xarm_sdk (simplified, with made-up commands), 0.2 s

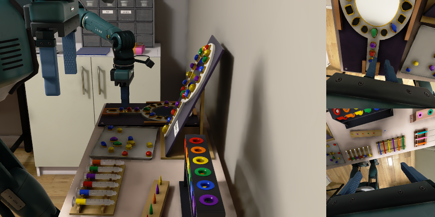R 301 -294 1122, 0 0 -100, 0 -100 0, 110. L 343 319 858, 0 0 -100, -8 -100 0, 22. Base. Camera 458 -885 1290, 1 94 -35, 100 -1 1
right.set_servo_cartesian([300.7, -293.6, 1122.0, 180.0, 0.0, 0.0])
right.set_gripper_position(850)
left.set_servo_cartesian([343.0, 318.6, 858.3, 180.0, -0.1, -4.6])
left.set_gripper_position(170)
base.move(0.0, 0.0, 0.0)

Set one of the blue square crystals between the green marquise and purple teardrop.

right.set_servo_cartesian([300.6, -293.6, 1121.7, 180.0, 0.0, 0.0])
left.set_servo_cartesian([326.7, 273.4, 857.4, 180.0, -0.1, -10.1])
